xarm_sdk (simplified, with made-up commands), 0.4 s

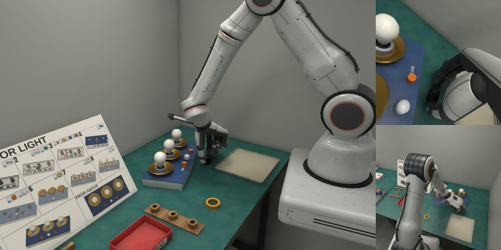R 515 -203 30, 0 0 -100, -12 -99 1, 46, tips 21 33 177, 34 100 178, 8 100 178, -14 57 94, -30 56 85. Base. Camera 151 775 594, 39 -84 -37, -91 -41 -1
arm.set_servo_cartesian([515.1, -202.8, 30.1, 179.7, 0.1, -6.6])
arm.set_gripper_position(288)
arm.move_thumb(21.3, 32.8, 176.9)
arm.move_index(34.1, 100.2, 178.4)
arm.move_middle(8.5, 100.3, 178.2)
arm.move_ring(-14.2, 57.0, 93.6)
arm.move_little(-30.4, 55.7, 84.6)
base.move(0.0, 0.0, 0.0)

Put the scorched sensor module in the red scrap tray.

arm.set_servo_cartesian([515.0, -203.0, 22.8, 179.8, -0.4, -6.3])
arm.set_gripper_position(291)
arm.move_thumb(21.5, 32.4, 177.0)
arm.move_index(34.1, 100.2, 178.5)
arm.move_middle(8.4, 100.6, 178.2)
arm.move_ring(-14.3, 57.1, 93.9)
arm.move_little(-30.0, 55.7, 84.7)
base.move(0.1, 0.1, 0.0)
